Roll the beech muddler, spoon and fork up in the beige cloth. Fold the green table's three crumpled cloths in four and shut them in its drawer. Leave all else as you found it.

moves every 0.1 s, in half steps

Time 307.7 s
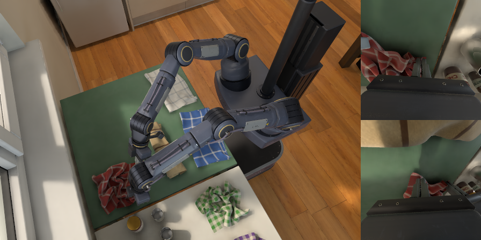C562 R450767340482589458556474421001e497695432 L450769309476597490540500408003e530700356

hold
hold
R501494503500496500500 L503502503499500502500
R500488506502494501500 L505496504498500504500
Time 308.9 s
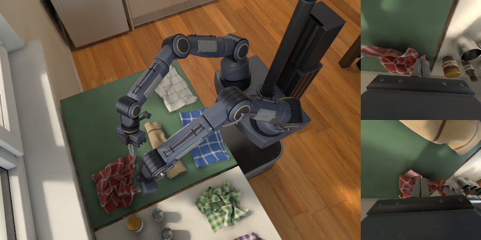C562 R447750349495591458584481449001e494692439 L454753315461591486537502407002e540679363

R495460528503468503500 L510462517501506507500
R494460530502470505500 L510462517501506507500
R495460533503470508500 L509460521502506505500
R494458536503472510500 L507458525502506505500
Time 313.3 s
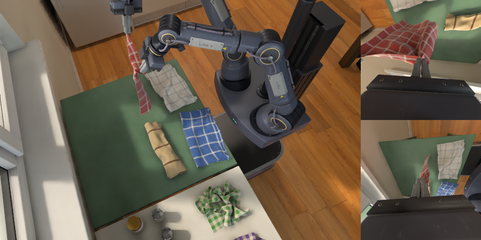C562 R444688455487595471589524539001e519662499 L461692410450586506519518404002e567657401

R505498498
L503498497500498500500
hold
hold
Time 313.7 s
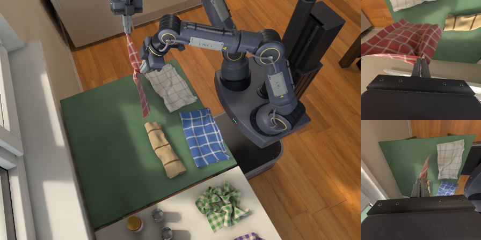C562 R444688455487595471589524539001e519662499 L461692410450586506520518404002e567657401

hold
hold
hold
hold
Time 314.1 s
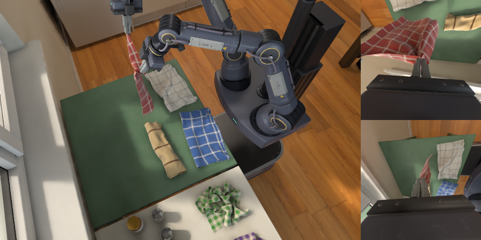C562 R444688455487595471589524539001e519662499 L461692410450586506520518404002e567657401

hold
hold
hold
hold
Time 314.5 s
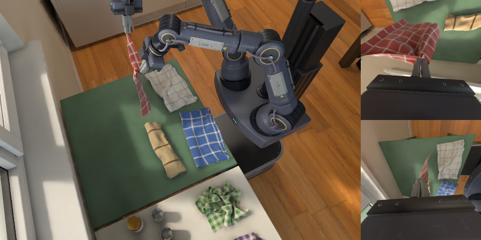C562 R444688455487595471589524539001e519662499 L461692410450586506520518404002e567657401

hold
hold
hold
hold
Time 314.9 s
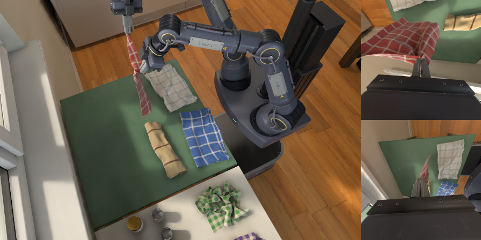C562 R444688455487595471589524539001e519662499 L461692410450586506520518404002e567657401

hold
hold
hold
hold
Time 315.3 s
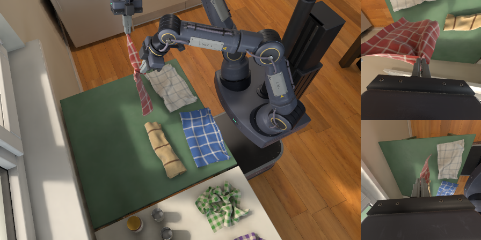C562 R444688455487595471589524539001e519662499 L461692410450586506520518404002e567657401

hold
hold
hold
hold
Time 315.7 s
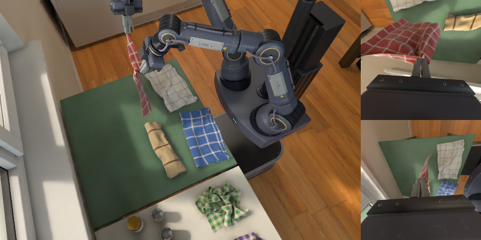C562 R444688455487595471589524539001e519662499 L461692410450586506520518404002e567657401

hold
hold
hold
hold
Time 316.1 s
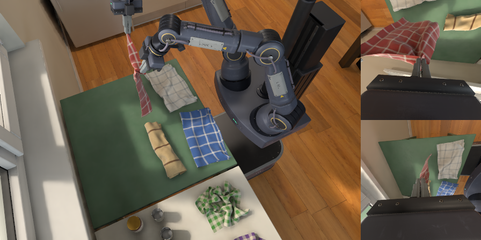C562 R444688455487595471589524539001e519662499 L461692410450586506520518404002e567657401

hold
hold
hold
hold
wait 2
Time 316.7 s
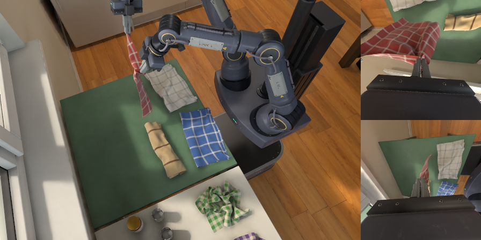C562 R444688455487595471589524539001e519662499 L461692410450586506520518404002e567657401

hold
R504496500 L504500500
L506502500501500498500
R506496502501500498500 L507506503
R507496505 L509510506502500496500
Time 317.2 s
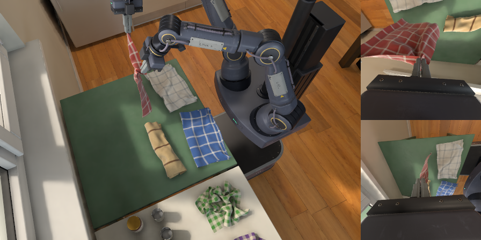C562 R445688456487595471589524539001e519662499 L462693410451587506520518404002e567657401

R507494505503500497500 L510514508502500496500
R509494506503500497500 L511518511502500494500
R509494506502500496500 L513522512502500494500
R508492507502500496500 L514522512502500494500
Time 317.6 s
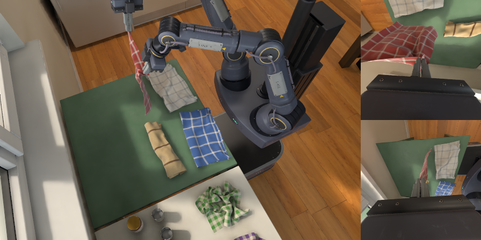C562 R445687457489596473589521540001e519662499 L463697413454589507521519404002e567657402

R508492507502500496500 L514520512502502494500
R508494507502500496500 L511518511502502494500
R509494506502500496500 L510516508502500494500
R507496505 L509512506
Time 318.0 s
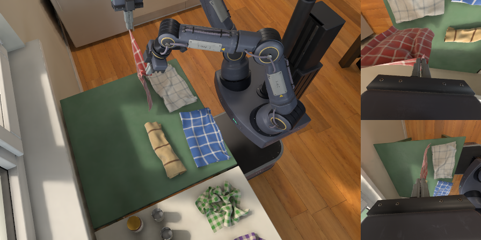C562 R446686459492596474590518540001e518663498 L465702415458590509521519404002e567658402

R506496502 L507508503501500498500
R506496502 L506504502
R504496502501500498500
hold
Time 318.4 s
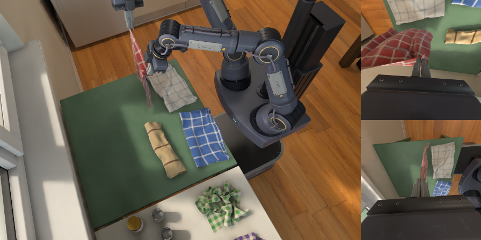C562 R447685460493596474590517540001e518663498 L466703416459591509521519404002e568658402

L503498497
hold
hold
hold
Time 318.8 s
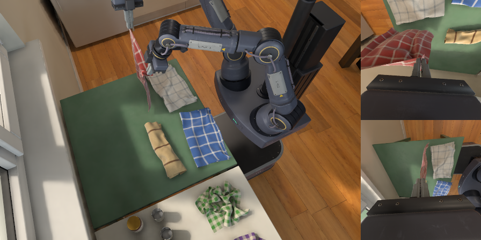C562 R447685460493596474590517540001e517663498 L466703416459591509521520404002e568658402

R503498499
hold
hold
hold
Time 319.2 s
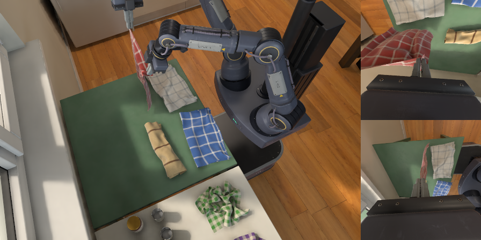C562 R447685460493596474590517540001e517663498 L466703416459591509521519404002e568658402

hold
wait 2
R505498493 L504498495
R505498487 L505500489
R505500478501502503500 L506500479500498500500
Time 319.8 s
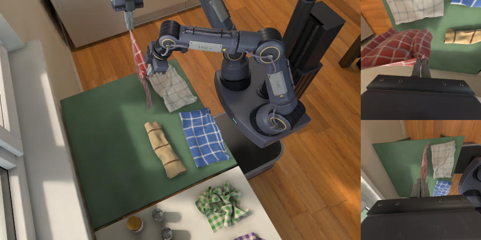C562 R447686458493596474590517540001e517663498 L466703415459591509521519404002e568657402

R501502470 L507502473
R498506469 L501506470
R488512471 L494510474e492504499
R476522475 L485520479
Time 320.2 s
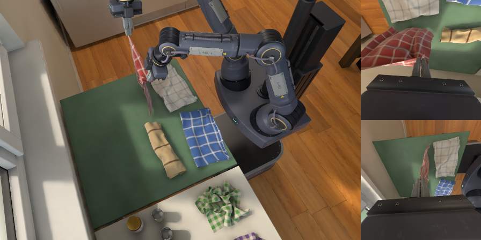C562 R445688451492596475590518539001e515663496 L465705409459591509522519404002e568657400

R470526479 L477526482
R465530479 L473530482
R464532481 L473532482
R464530481498500504500 L472530484499500502500
